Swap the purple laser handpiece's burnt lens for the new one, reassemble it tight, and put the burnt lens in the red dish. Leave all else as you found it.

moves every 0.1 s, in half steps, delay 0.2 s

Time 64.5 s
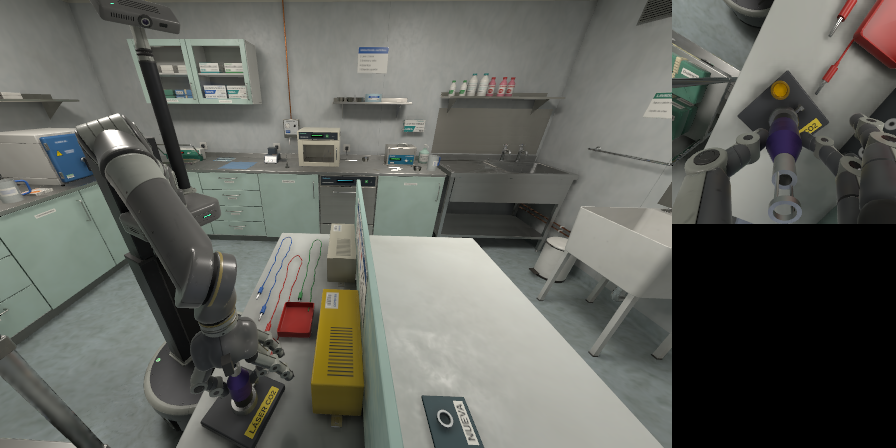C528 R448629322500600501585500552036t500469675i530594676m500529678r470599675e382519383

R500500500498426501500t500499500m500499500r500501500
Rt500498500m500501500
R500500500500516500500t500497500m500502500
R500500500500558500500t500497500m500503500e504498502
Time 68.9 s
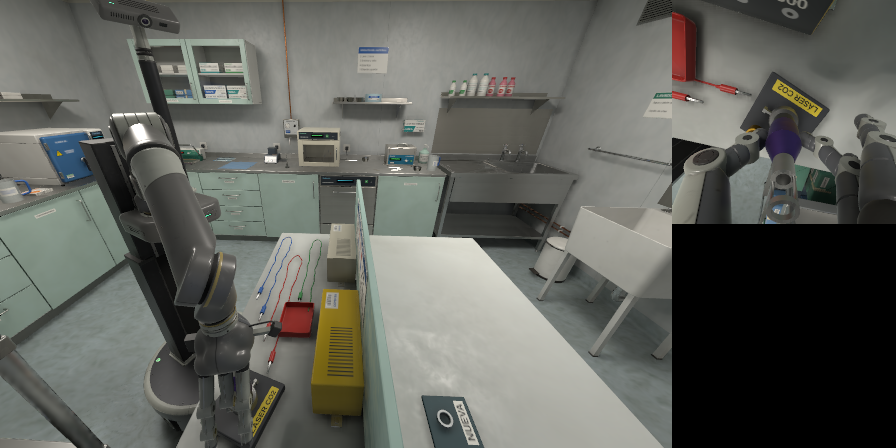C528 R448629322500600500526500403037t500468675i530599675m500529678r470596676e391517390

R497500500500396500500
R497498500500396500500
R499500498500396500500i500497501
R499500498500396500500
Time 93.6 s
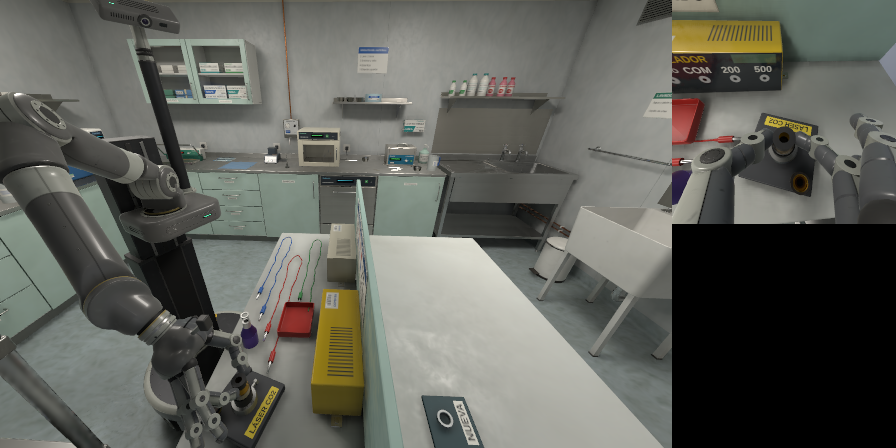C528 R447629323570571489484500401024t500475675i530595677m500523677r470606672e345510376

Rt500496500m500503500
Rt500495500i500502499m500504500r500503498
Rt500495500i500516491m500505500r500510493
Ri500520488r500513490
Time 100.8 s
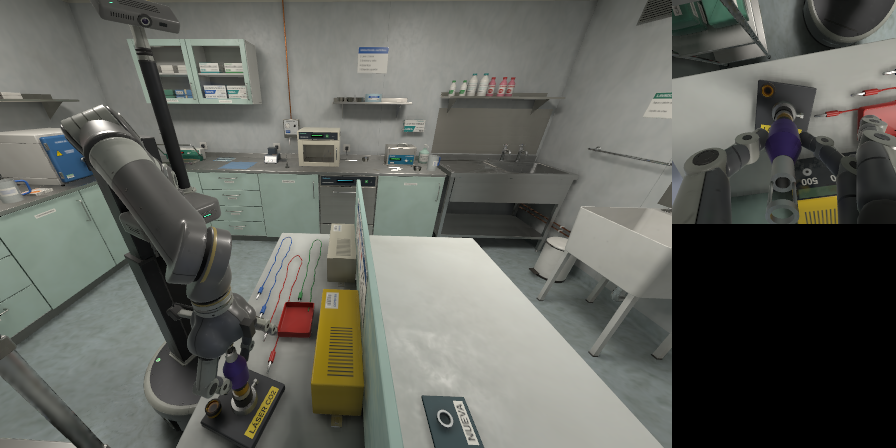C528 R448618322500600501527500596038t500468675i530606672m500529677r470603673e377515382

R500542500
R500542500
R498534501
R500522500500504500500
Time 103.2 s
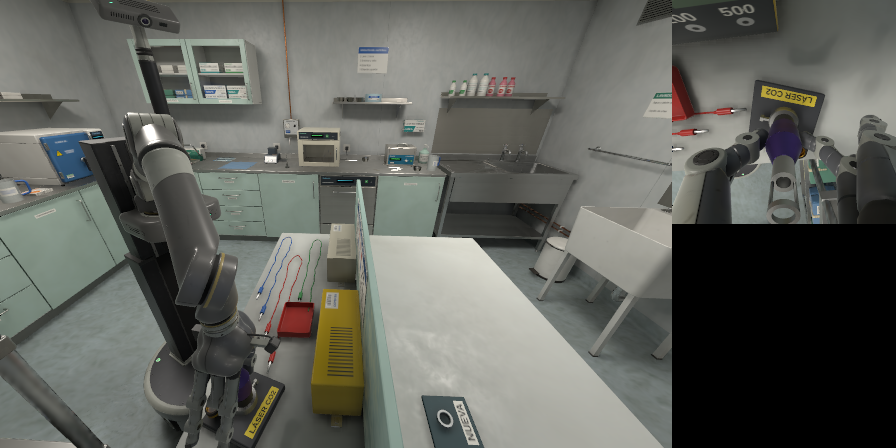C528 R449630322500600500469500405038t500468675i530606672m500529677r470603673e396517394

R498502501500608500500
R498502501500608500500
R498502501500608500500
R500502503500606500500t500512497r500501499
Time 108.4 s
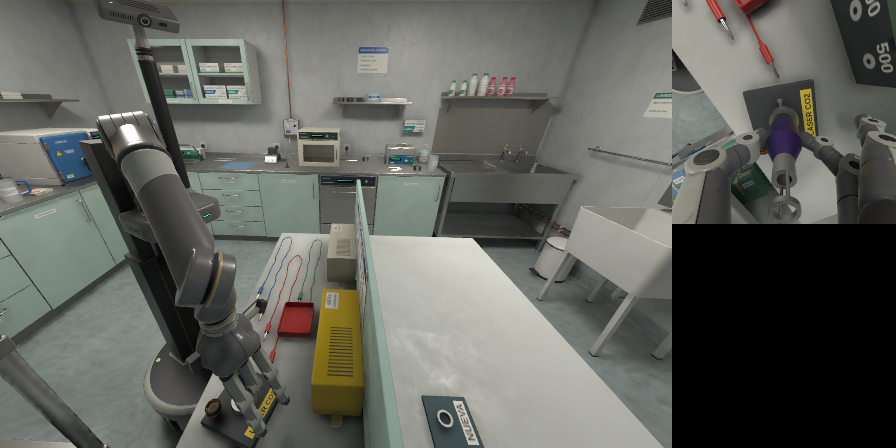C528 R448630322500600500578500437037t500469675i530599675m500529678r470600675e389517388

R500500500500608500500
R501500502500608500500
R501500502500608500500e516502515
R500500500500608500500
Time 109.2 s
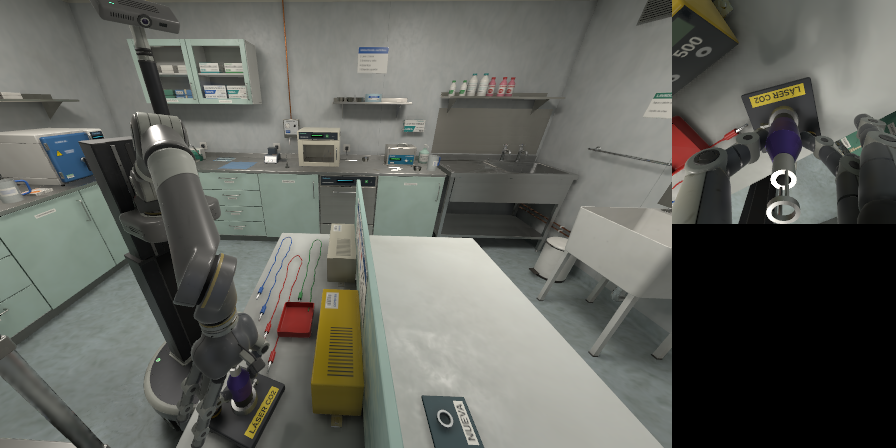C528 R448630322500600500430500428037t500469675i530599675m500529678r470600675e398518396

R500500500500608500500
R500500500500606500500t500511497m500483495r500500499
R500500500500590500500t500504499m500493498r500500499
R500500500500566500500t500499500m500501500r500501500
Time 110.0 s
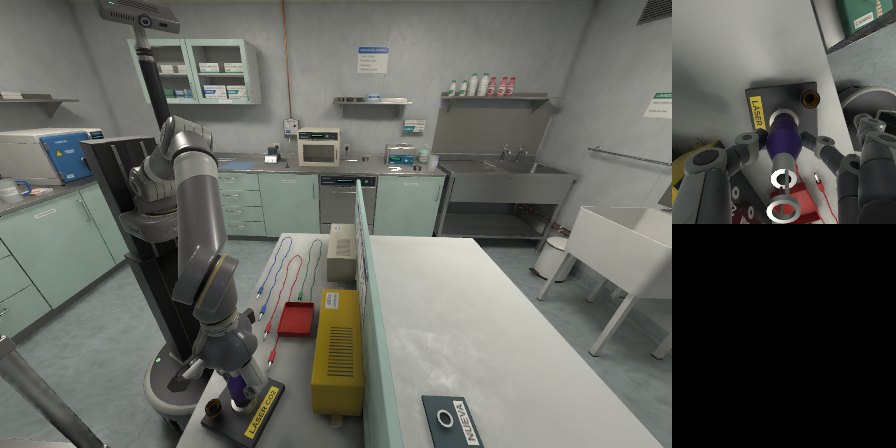C528 R448630322500600500412500548040t500467676i530599675m500531678r470601674e407521403

R499500498500394500500t500498500i500506497m500502500r500506497
R500500500500392500500i500514492r500514492
R500498500500392500500t500499500i500517488r500518488
R498498501500392500500i500514490r500514489
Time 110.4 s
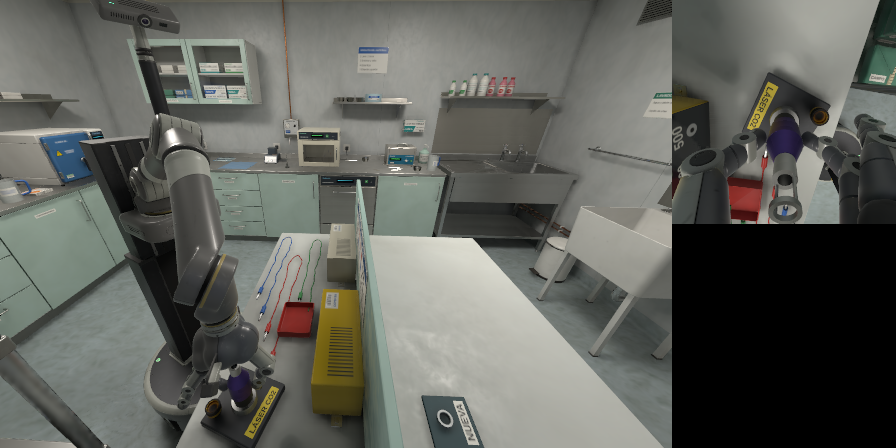C528 R448630322500600500401500483047t500464676i530601674m500534678r470601674e403519400

R498500501500394500500i500510492r500511491
R500500500500394500500i500508493r500508493
R500500500500392500500i500505496e472496476
R500500500500392500500
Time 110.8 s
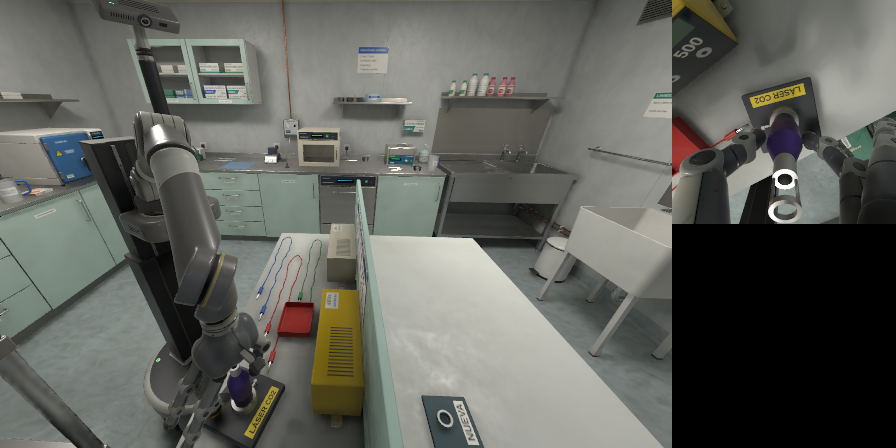C528 R448630322500600500446500416048t500463676i530620662m500535678r470619662e397517396

R499500498500394500500
R500500500500394500500r500501499
R500500500500392500500i500501499
R498498501500392500500
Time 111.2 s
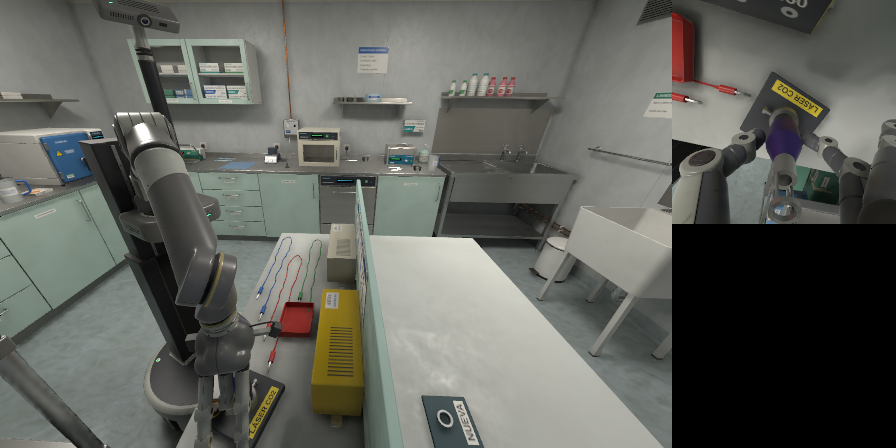C528 R448630322500600500525499403048t500463676i530623658m500535678r470624658e392517391

R498500501500396500500
R500500500498398501500
R500500500498398501500
R500500500500398500500
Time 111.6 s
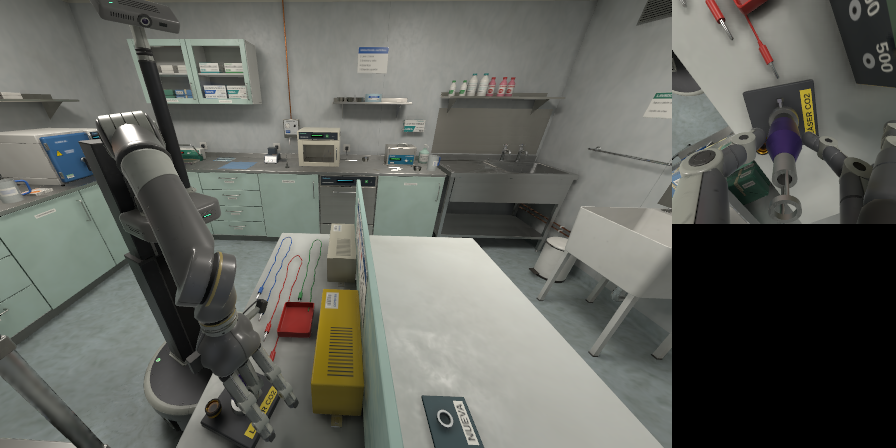C528 R448630322501600500588499453048t500463676i530624657m500535678r470625657e387517387

R499500498501398502500
R500500500501398502500
R501500502500398500500
R500500500500398500500e478508484
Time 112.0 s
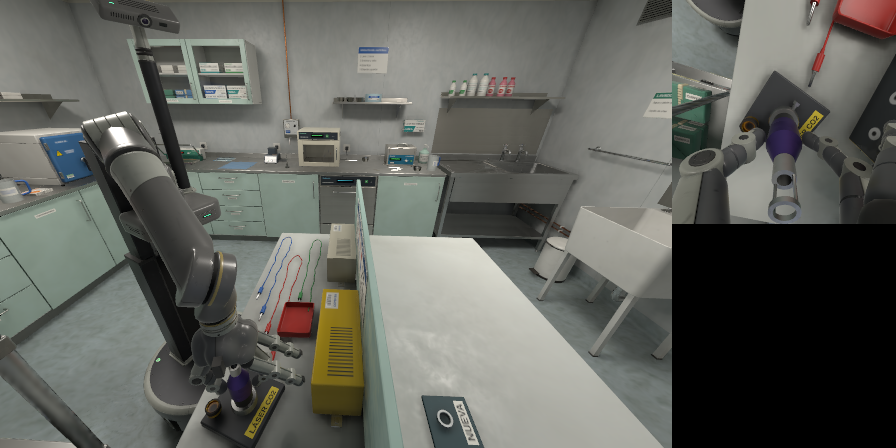C528 R448630322500600500596500529048t500463676i530624657m500535678r470625657e383518384

R500500500500406500500t500505500m500495500
R499500498500424500500
R500500500500450500500m500495500
R500500500500478500500t500501500m500498500
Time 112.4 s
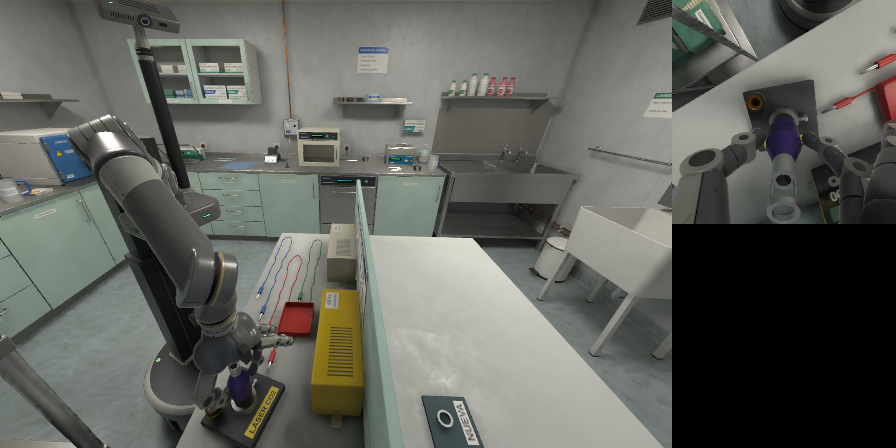C528 R448630322500600500548500588047t500464676i530624657m500534678r470625657e379520380

Rt500505499i500497502m500491498r500497503
Rt500510497i500493506m500483495r500493506
Rt500513496i500493506m500479493r500493506
R500500500500512500500i500492506r500492506
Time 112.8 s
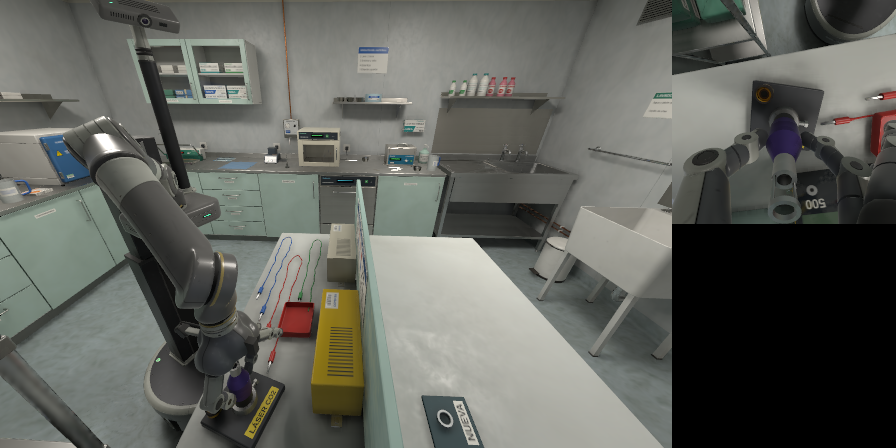C528 R448630322500600500527500596040t500467676i530624658m500531678r470624657e378521380

R500500500500534500500t500513497i500492506m500479494r500492506
R500498500500560500500i500492506r500492506
R500498500500584500500i500492505r500492505
R500500500500598500500i500492505r500492505
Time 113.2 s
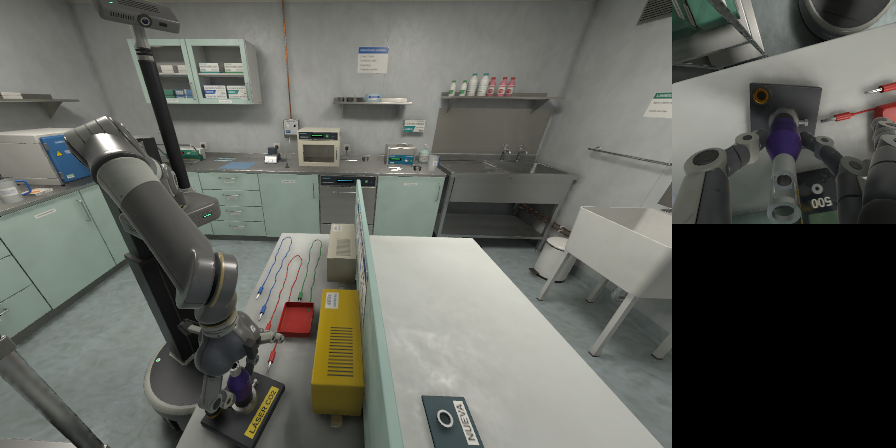C528 R448630322500600500538500592037t500468675i530614665m500529678r470615665e379520380

R500500500500602500500i500492505r500492505
R500500500500604500500i500492505r500492505
R500500500500604500500
R500500500500602500500e512494513
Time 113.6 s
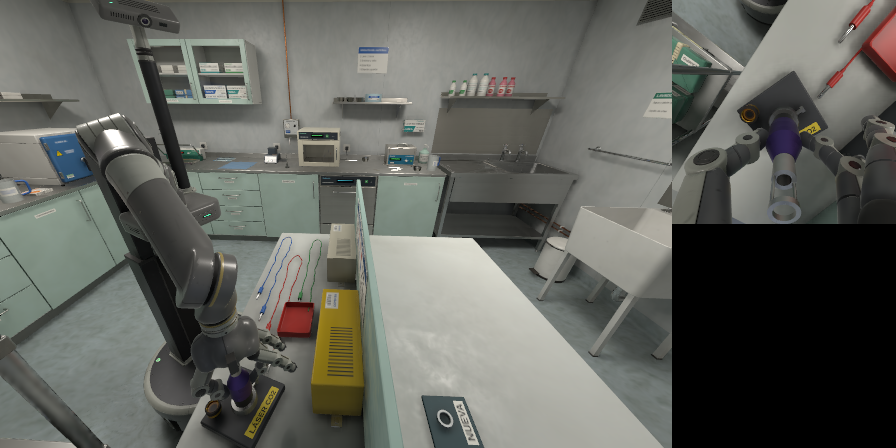C528 R448630322500600500584500554037t500468675i530606671m500529678r470606670e382519383

R500500500500602500500
R500500500500602500500
R500500500500604500500
R500500500500606500500
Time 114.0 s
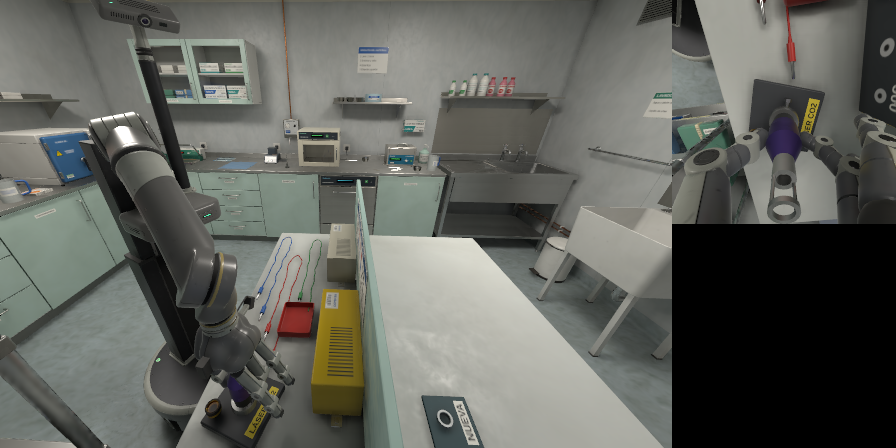C528 R448630322500600500595500468037t500468676i530599675m500529678r470600675e386518386

R500500500500608500500
R500500500500608500500
R500500500500608500500
R501500502500606500500
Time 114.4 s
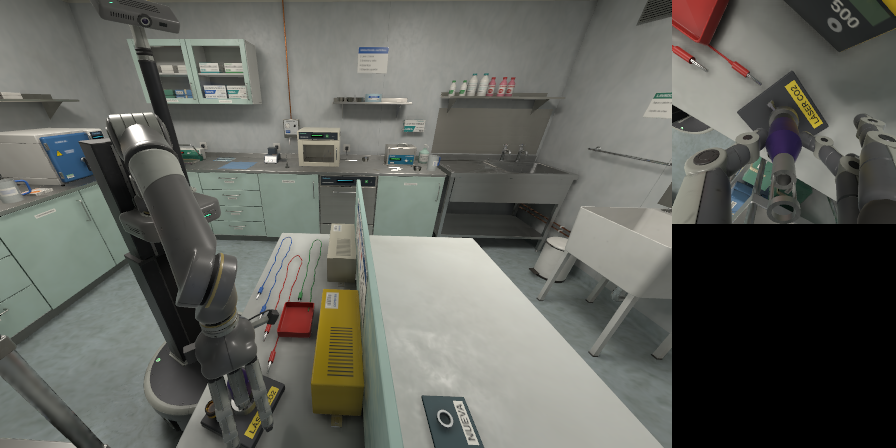C528 R448630322500600500542500409037t500468676i530599675m500529678r470600675e391517390

R501500502499606498500
R501500502499608498500
R500500500500608500500i500500499m500481494r500499500e518504517
R500500500500608500500
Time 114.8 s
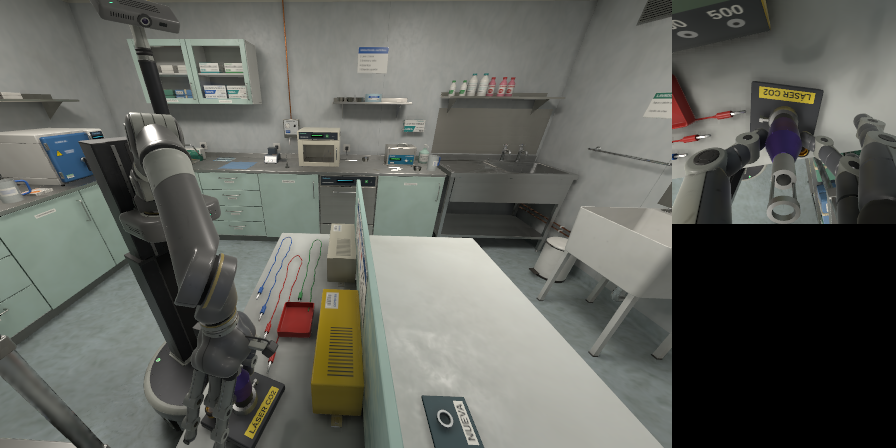C528 R448630322500600500462500408037t500468676i530599675m500529678r470600675e396517394

R500500500500606500500t500512497i500499500r500499500
R500500500500606500500i500496501m500481494r500497501
R500500500500608500500
R500500500500604500500t500509498i500498501m500486496
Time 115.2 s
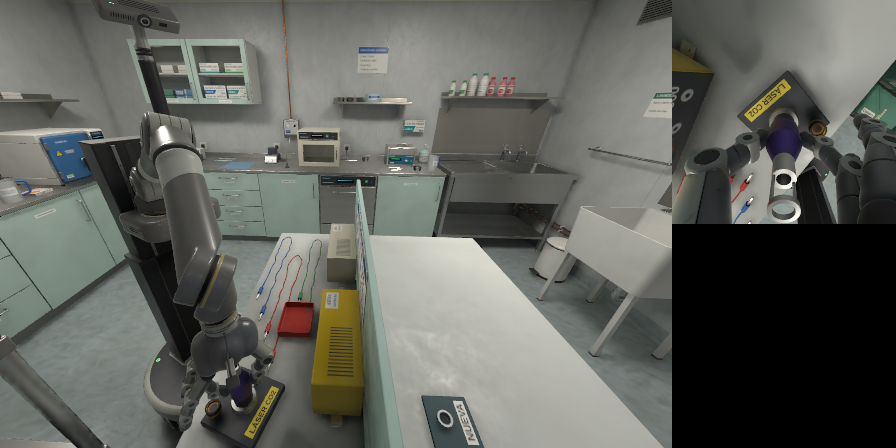C528 R448630322500600500406500466037t500468676i530598675m500529678r470598675e401518398

R501500502500586500500t500503499i500502499m500495499r500501500
R501500502500560500500t500499500i500503499m500501500r500502499
R500500500500512500500t500498500m500502500
R500500500500462500500t500497500m500503500
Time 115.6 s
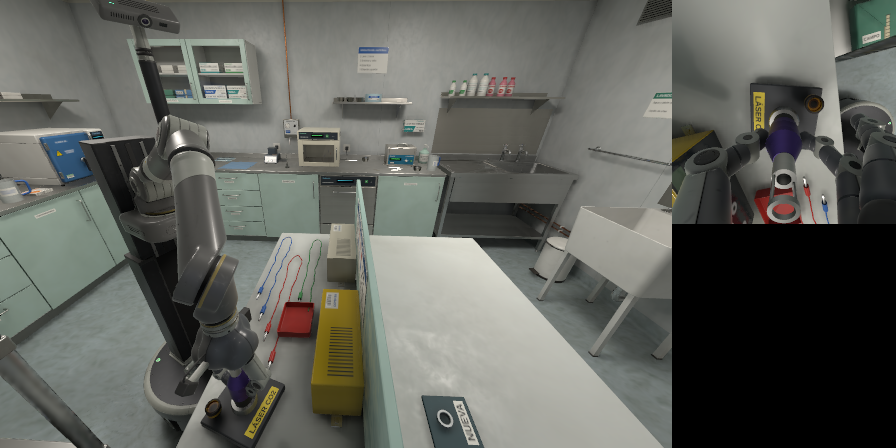C528 R448630322500600500408500540038t500468676i530596676m500530678r470596676e406521403

R500500500500424500500t500496500m500503500
R499500498500402500500
R499500498500396500500t500498500i500505498m500502500r500505498
R500500500500396500500i500515492r500514492
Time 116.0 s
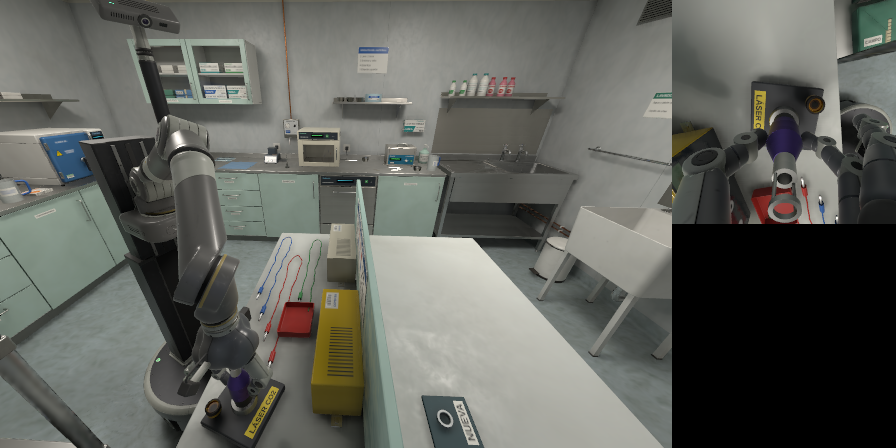C528 R449630322500600500402500521044t500465676i530598675m500533678r470598675e405520402

R501498502500396500500i500516490r500516490
R498500501500396500500i500515490r500516489
R497500500500396500500i500512490r500514490
R500500500500398500500i500510492r500510492e472494476
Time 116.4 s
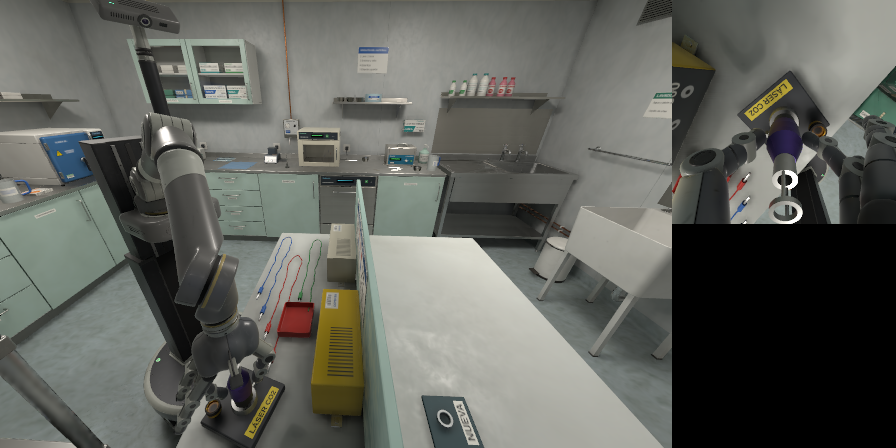C528 R449630322500600500417500444048t500463676i530610669m500535678r470609669e400518398

R500498500500396500500r500506495
R500500500500396500500i500504497
R500500500500396500500r500504496
R500500500500396500500
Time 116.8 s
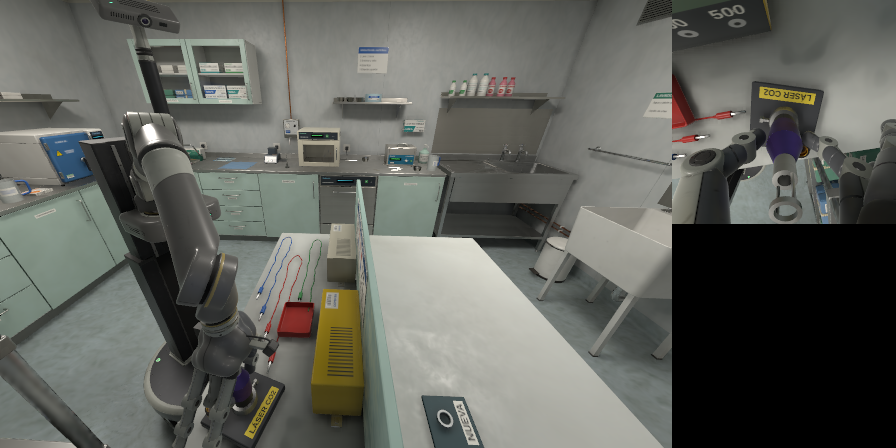C528 R448630322500600499482499402048t500463676i530623658m500535678r470622660e394517393

R500500500500398500500
R498500501501398502500r500504496
R500500500501396502500
R500500500500396500500
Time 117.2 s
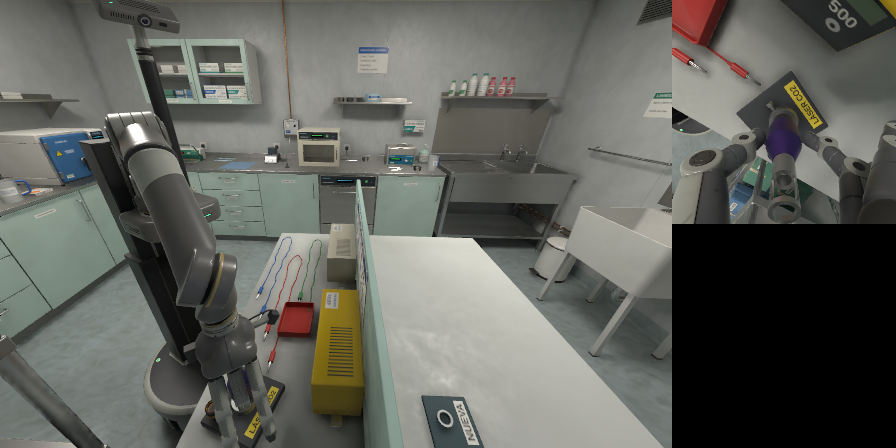C528 R448630322501600499558499419048t500463676i530625657m500535678r470622660e389517389

R500500500500396500500
R500498500498396501500
R500500500498398501500
R500500500500400500500t500504500m500495500r500503497
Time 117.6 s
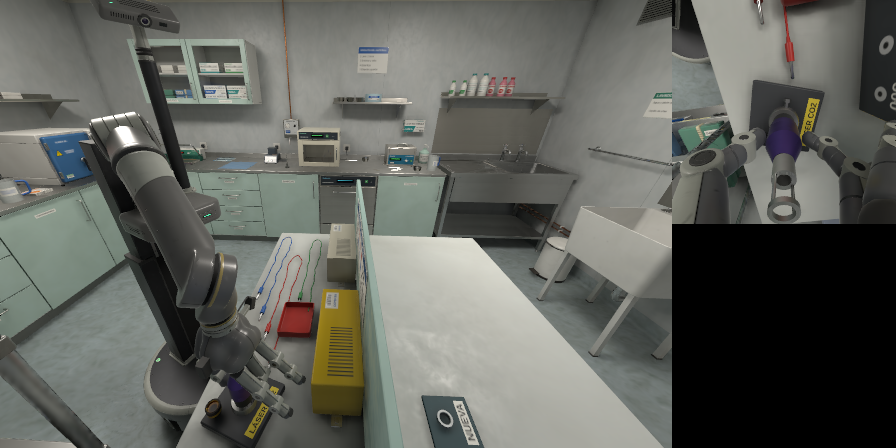C528 R448630322500600500599500486048t500463676i530625657m500535678r470622660e385518385

R497500500500416500500t500505500m500494500
R500500500500438500500
R501500502500468500500t500501500m500497499r500503497
R500500500500490500500t500505499i500498502m500490497r500501499
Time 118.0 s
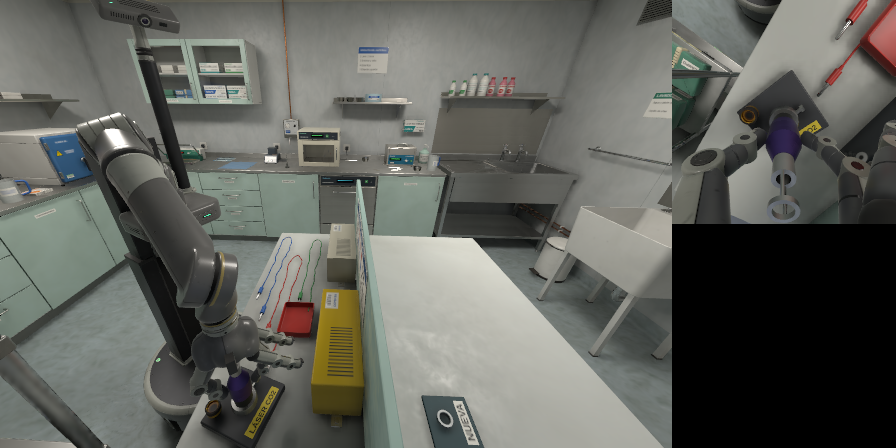C528 R448630322500600499583500556043t500466676i530625657m500532678r470621660e382519383

R500500500t500511497i500494505m500483494r500498502
Rt500514496i500491508m500480493r500494505
R500500500500506500500t500516495i500492507m500476492r500493505
R500500500500526500500t500525491i500492506m500463484r500494505
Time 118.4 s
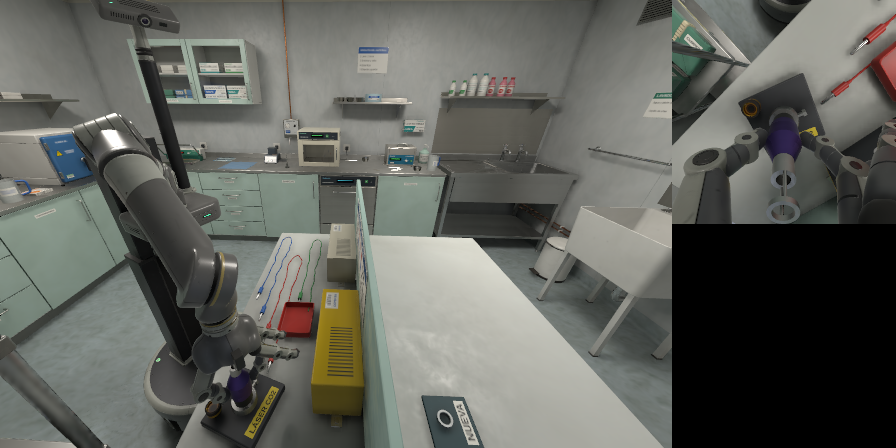C528 R448630322500600499574500568039t500467676i530623659m500530678r470619662e381519382

R500498500500550500500t500527489i500493505m500459481r500495504e504500502
R500498500500576500500t500529489i500495504m500457480r500493504
R500498500502594499500r500496503
R500498500500602500500i500501499
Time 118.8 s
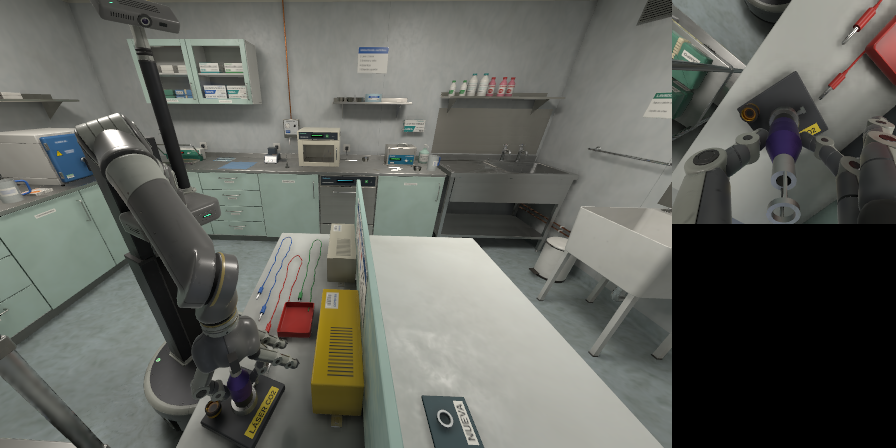C528 R448630322500600499586500552037t500469675i530610669m500529677r470613667e382519382

R500498500500604500500
R500498500500606500500i500498501
R500498500500608500500i500496502
R500498500500608500500i500495503
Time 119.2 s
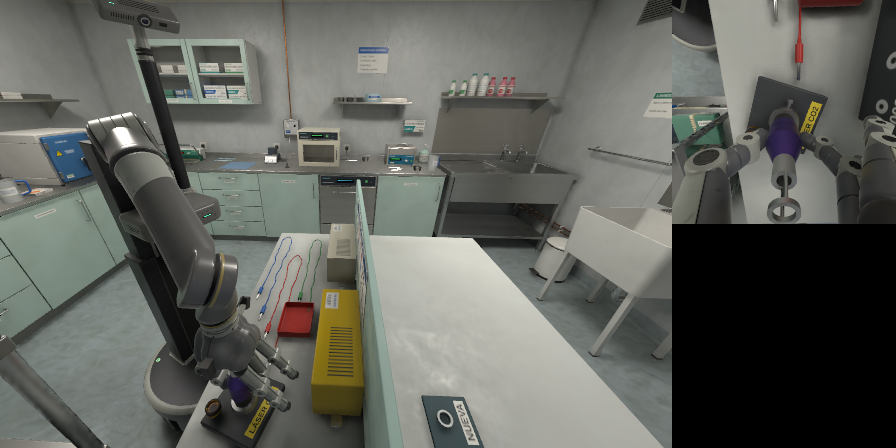C528 R448630322500600500598500479036t500469675i530608670m500529677r470608671e385518385

R500498500500606500500i500495503
R500498500500606500500i500495502
R500498500500606500500
R500498500500606500500
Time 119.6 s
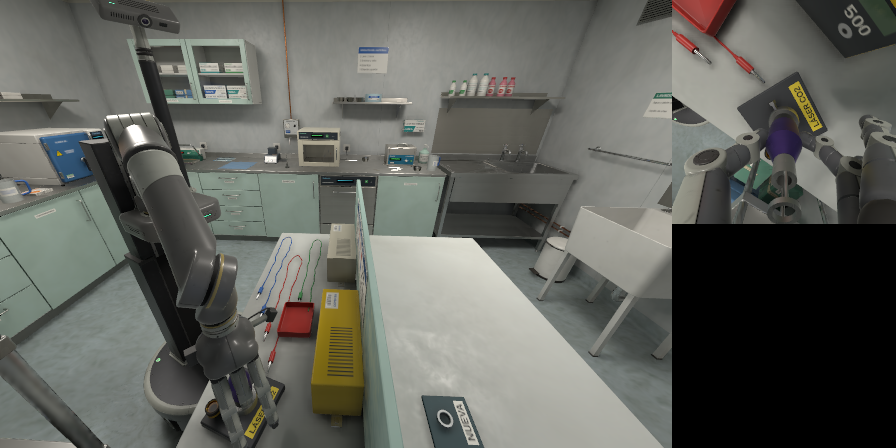C528 R448630322500600500551500414036t500469675i530604673m500529677r470608670e390517389

R500498500500606500500i500495502
R500498500500606500500
R500498500499606498500e516500515
R500498500499606498500
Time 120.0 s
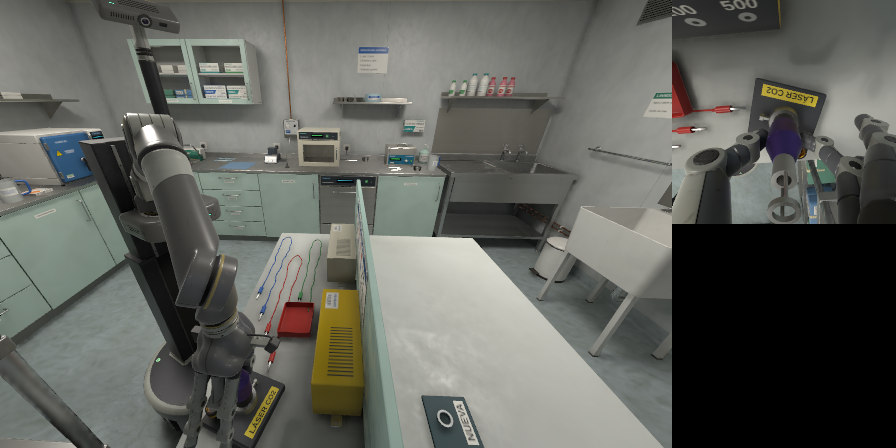C528 R448630322500600500472500404036t500469675i530599674m500529677r470608670e396518394

R500498500500606500500
R500498500500594500500
R500498500500578500500
R500498500502566499500
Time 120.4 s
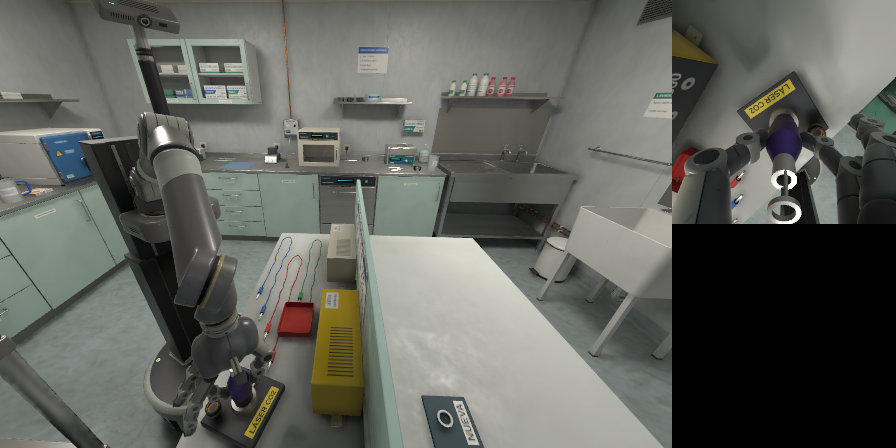C528 R448630322500600500411500455036t500469675i530595676m500529677r470608670e400518398

R500498500502558499500
R500498500500548500500
R500498500500542500500
R500498500499538498500
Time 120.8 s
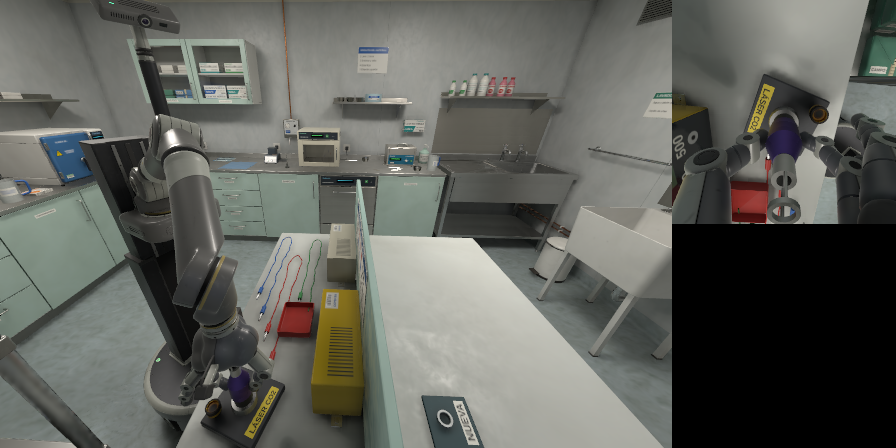C528 R448630322500600500400500507036t500469675i530595676m500529677r470608670e404520400

R500498500499534498500
R500498500500530500500
R499498498500526500500
R498498497500516500500
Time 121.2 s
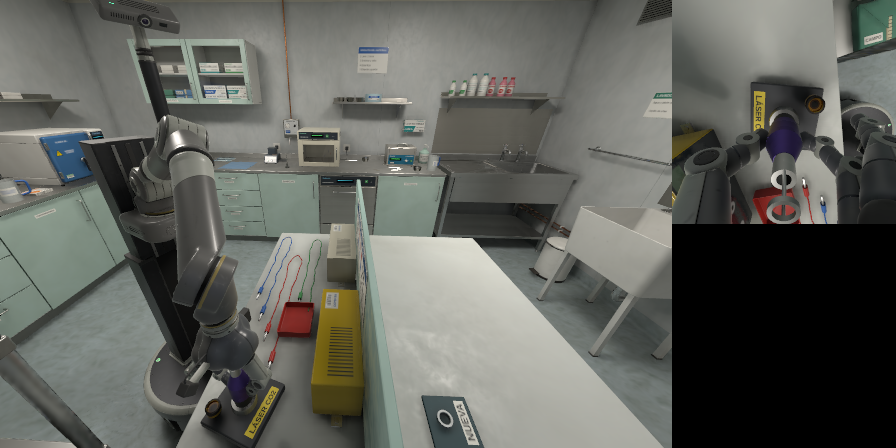C528 R449630323500600500406500534036t500469675i530595676m500529677r470608670e406521402

hold
hold
R498498497499514498500
R498498497499526498500
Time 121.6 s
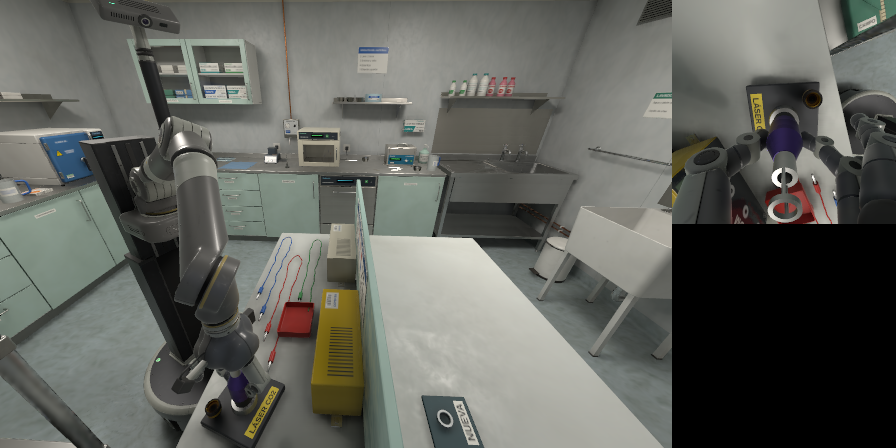C528 R449630323500600500411500545036t500470675i530595676m500529677r470608670e407521403

R499498498500528500500
R499500498500524500500
R499500498500522500500
R499500498500520500500
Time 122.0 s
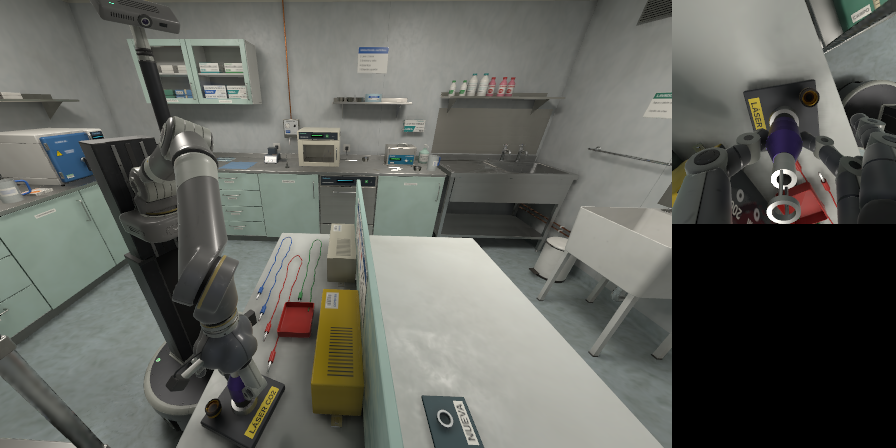C528 R449630322500600500417500556035t500470675i530595676m500529677r470608670e407522403

hold
hold
hold
Rt500514496m500477493
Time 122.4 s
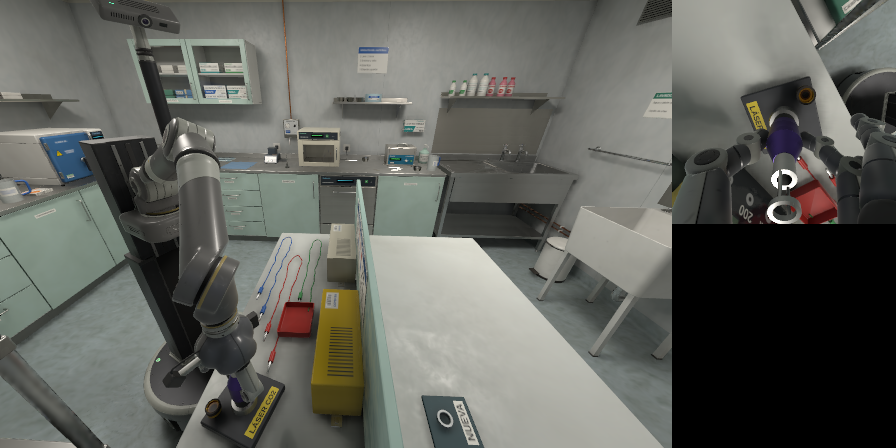C528 R448630322500600500423500564036t500470675i530595676m500529677r470608670e408522404

Rt500499500m500499500
Rt500498500m500501500
R500500500t500498500m500502500
R501500502500504500500t500497500m500503500
Rt500492500i500508496m500507500r500505497
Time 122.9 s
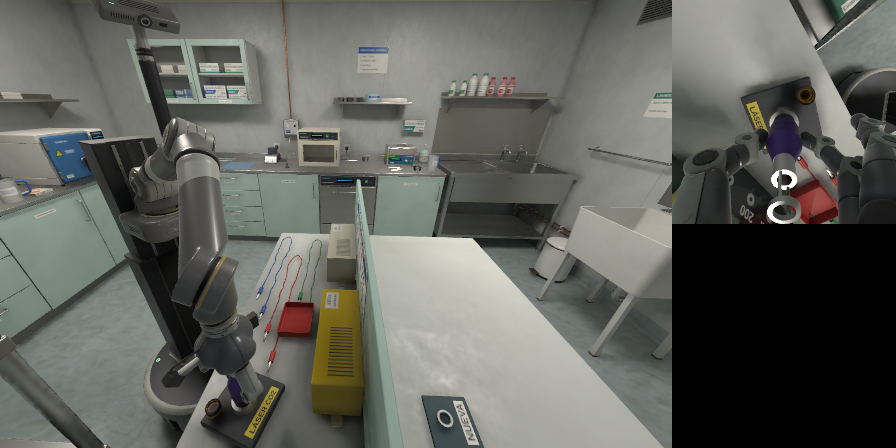C528 R448630322500600500424500565040t500467675i530595676m500531678r470608670e408522404

Rt500490500i500516491m500509500r500507495
Rt500492500i500517490m500507500
Ri500516490r500506496
Ri500513491m500501500r500506495
